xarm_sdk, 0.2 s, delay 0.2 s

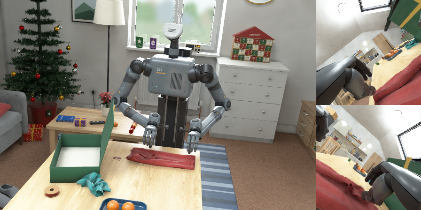R 478 -13 75, 67 6 -74, 74 6 67, 27, tips 17 25 124, 26 69 125, 6 69 125, -15 69 121. L 474 217 82, 68 5 -73, -73 -6 -68, 27, tips 17 -25 124, 25 -69 125, 6 -69 125, -15 -69 121. Base. Camera 2102 381 917, -92 -21 -34, -25 97 7
right.set_servo_cartesian([478.1, -13.2, 74.9, 137.6, -0.3, 94.8])
right.set_gripper_position(242)
right.move_thumb(16.7, 25.0, 123.8)
right.move_index(25.5, 69.0, 124.7)
right.move_middle(5.6, 68.6, 124.7)
right.move_ring(-14.5, 68.9, 121.3)
left.set_servo_cartesian([474.5, 217.1, 82.2, -137.0, -0.6, -85.5])
left.set_gripper_position(241)
left.move_thumb(16.9, -25.0, 124.0)
left.move_index(25.5, -68.7, 124.9)
left.move_middle(5.6, -68.7, 125.0)
left.move_ring(-14.6, -69.0, 120.8)
base.move(0.0, 0.0, 0.0)

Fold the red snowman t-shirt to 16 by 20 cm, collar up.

right.set_servo_cartesian([470.9, -14.1, 104.1, 137.5, -0.3, 94.7])
right.set_gripper_position(245)
right.move_thumb(16.8, 24.8, 123.8)
right.move_index(26.0, 69.0, 124.7)
right.move_middle(5.6, 69.1, 124.8)
right.move_ring(-14.8, 69.2, 121.4)
left.set_servo_cartesian([466.9, 216.4, 111.2, -137.0, -0.6, -85.5])
left.move_thumb(17.0, -25.1, 124.0)
left.move_index(25.9, -68.7, 124.9)
left.move_middle(5.6, -68.8, 124.9)
left.move_ring(-14.8, -69.1, 120.8)
